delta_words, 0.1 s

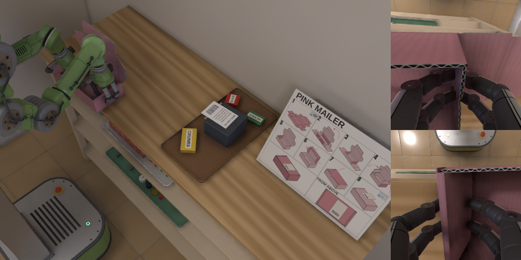R -351 1211 1086, 0 100 0, -72 0 70, 31, tips 18 -23 146, 18 24 146, -18 24 146, -18 -23 146. L -500 1228 1232, 13 96 25, -73 -8 68, 0, tips 19 6 145, 18 -6 143, -18 -5 146, -18 8 146. Base. Camera 2110, 0 80 60, 100 0 0

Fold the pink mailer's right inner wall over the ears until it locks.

R down 1 away 1 tipaway 0 close 3t500503499i500498499m500498500r500505499 L left 2 down 10 near 1 tipright 1 open 1t499484493i500518492m500520489r500477488 B500500500
